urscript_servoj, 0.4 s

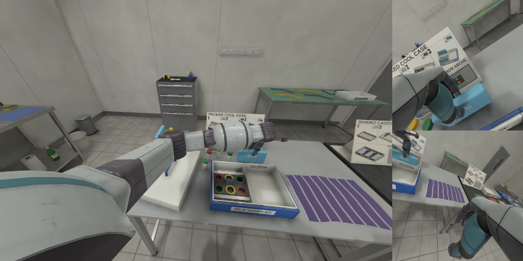R joints 86 102 -82 139 55 -52 51, 461 -424 232, 1 0 -100, 100 0 1, 60, tips 22 18 153, 30 98 155, 6 98 155. L joints 79 29 -67 80 29 -87 79, 871 165 119, 0 0 -100, -84 -55 0, 24, tips 22 -34 153, 29 -78 154, 6 -79 154. Torso joints 524. Base. Head 39 34. Camera 153 56 698, 65 52 -56, 63 -78 0
servoj([1.4951, 1.7753, -1.4288, 2.4293, 0.9587, -0.9001, 0.8885]) # right
rq_move(126) # right
set_thumb([0.022, 0.018, 0.153]) # right
set_index([0.030, 0.098, 0.155]) # right
set_middle([0.006, 0.098, 0.155]) # right
servoj([1.3770, 0.5043, -1.1737, 1.4045, 0.5022, -1.5123, 1.3778]) # left
rq_move(204) # left
set_thumb([0.022, -0.034, 0.153]) # left
set_index([0.029, -0.078, 0.154]) # left
set_middle([0.006, -0.079, 0.154]) # left
set_torso([0.524])
set_base([0.000, 0.000, 0.0000])
set_head([0.6784, 0.5893])

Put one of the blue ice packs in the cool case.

servoj([1.4935, 1.7746, -1.4311, 2.4305, 0.9552, -0.9007, 0.8910]) # right
rq_move(127) # right
set_index([0.030, 0.099, 0.155]) # right
set_middle([0.006, 0.099, 0.154]) # right
servoj([1.4508, 0.5592, -1.1407, 1.5257, 0.5777, -1.6363, 1.3598]) # left
rq_move(235) # left
set_thumb([0.025, -0.064, 0.143]) # left
set_index([0.029, -0.059, 0.147]) # left
set_middle([0.007, -0.068, 0.150]) # left
set_base([0.000, 0.000, 0.0003])
